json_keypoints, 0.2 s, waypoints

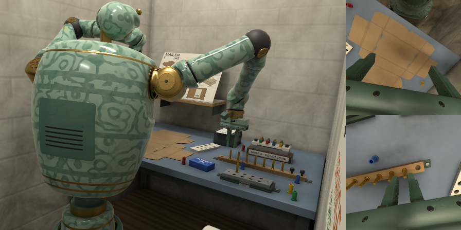R 364 -468 882, -1 1 -100, 31 95 1, 20. L 349 -16 1093, 0 0 -100, 0 100 0, 110. Base. Camera -804 -456 1203, 96 21 -18, 23 -97 7
{"right": {"points": [365.5, -469.9, 1001.8, 357.6, -487.3, 881.7, 369.8, -449.6, 882.0]}, "left": {"points": [349.4, -15.7, 1212.6, 349.3, 49.5, 1092.7, 349.4, -80.5, 1092.5]}, "base": [0.0, 0.0, 0.000]}

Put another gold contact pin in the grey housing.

{"right": {"points": [369.8, -469.3, 1001.8, 363.0, -486.8, 881.6, 375.3, -449.2, 882.0]}, "left": {"points": [349.0, -15.3, 1212.7, 348.9, 49.8, 1092.8, 349.0, -80.2, 1092.7]}}
